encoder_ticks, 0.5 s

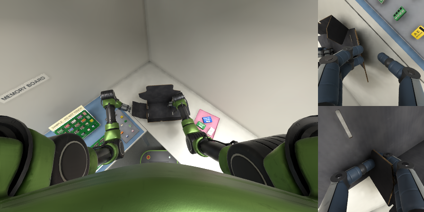R joints -10 11 70 -16 -77 -63, 562 -112 16, 26 41 -87, 11 88 45, 0, tips 0 -1 140, 12 13 147, -12 11 147. L joints 15 5 91 -5 -90 -116, 484 265 100, -5 -55 -84, 19 82 -54, 27, tips 0 21 146, 12 -23 147, -12 -22 147. Torso joints 812. Base. Head 0 63. Camera 93 1 938, 45 0 -89, 0 -100 0
1931,2171,2847,1866,1173,1331,0,0,-1,140,12,13,147,-12,11,147,2220,2106,3087,1996,1025,728,27,0,21,146,12,-23,147,-12,-22,147,812,0,0,2048,2047,2765

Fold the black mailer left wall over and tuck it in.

1929,2179,2819,1863,1186,1337,0,0,3,139,12,-3,141,-12,-3,142,2318,2104,2993,2108,1060,795,10,0,13,146,12,-14,147,-12,-12,147,812,0,0,2048,2049,2765
